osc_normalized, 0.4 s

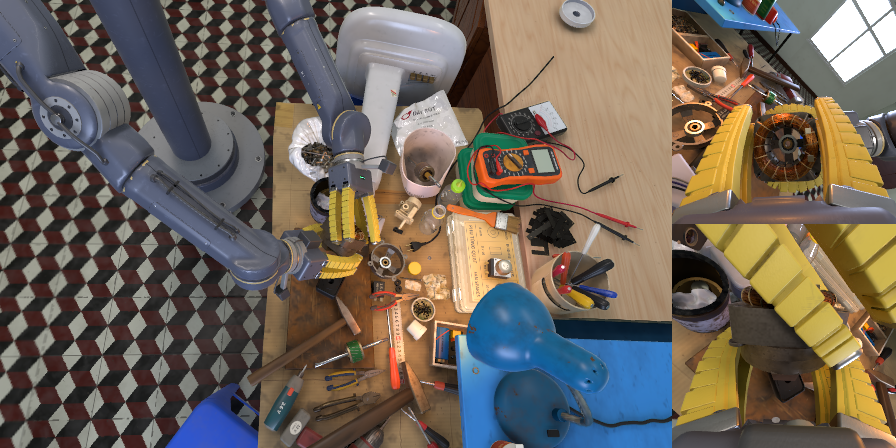R 783 -130 99, 36 68 -64, 93 -24 28, 68. L 802 -119 163, 69 -70 -18, -37 -56 74, 75. Camera 894 -395 952, -17 33 -93, 78 62 7

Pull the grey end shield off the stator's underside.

[-0.010, -0.022, -0.014, 0.015, -0.010, 0.008, -0.08, 0.010, 0.014, 0.018, 0.011, 0.011, -0.017, -0.20]
